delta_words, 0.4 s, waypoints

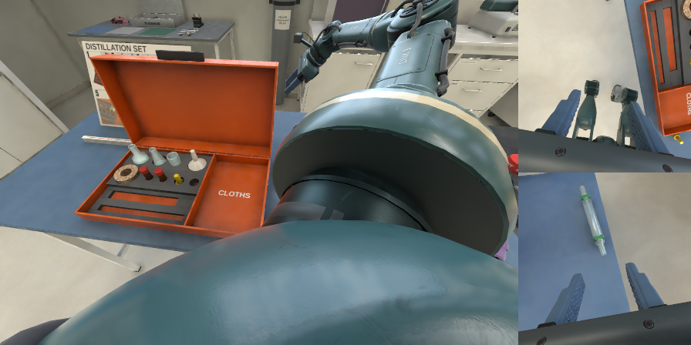R 117 314 713, -56 80 22, 16 -15 98, 54. L -331 138 28, -8 100 4, 58 1 82, 60. Base. Head -55 50. Camera 451, 0 77 64, 100 0 0

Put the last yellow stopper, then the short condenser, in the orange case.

R right 15 down 35 tipaway 0 L right 0 tipleft 1 B500500500
